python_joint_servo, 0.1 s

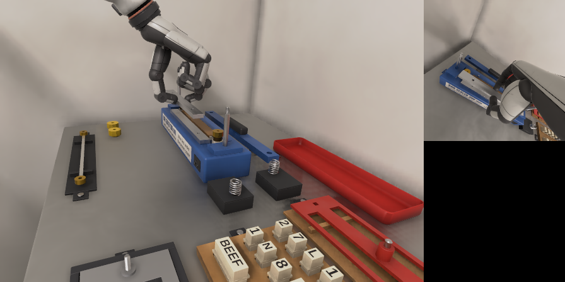R joints -12 1 98 -40 59 27, 644 66 104, 1 0 -100, 94 -35 1, 6, tips 24 46 154, 25 84 156, 9 64 89, -14 61 79, -31 60 72. Torso joints 326. Base. Camera 270 -430 266, 64 67 -38, 73 -68 5
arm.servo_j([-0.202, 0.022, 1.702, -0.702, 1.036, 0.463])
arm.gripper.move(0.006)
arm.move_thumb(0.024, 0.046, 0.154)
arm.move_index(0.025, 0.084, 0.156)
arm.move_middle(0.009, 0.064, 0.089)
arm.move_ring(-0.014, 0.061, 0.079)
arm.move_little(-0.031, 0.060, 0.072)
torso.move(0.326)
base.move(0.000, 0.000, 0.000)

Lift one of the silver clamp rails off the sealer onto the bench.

arm.servo_j([-0.294, -0.035, 1.765, -0.763, 1.085, 0.551])
arm.gripper.move(0.000)
arm.move_thumb(0.025, 0.058, 0.150)
arm.move_index(0.027, 0.073, 0.151)
arm.move_ring(-0.014, 0.062, 0.079)
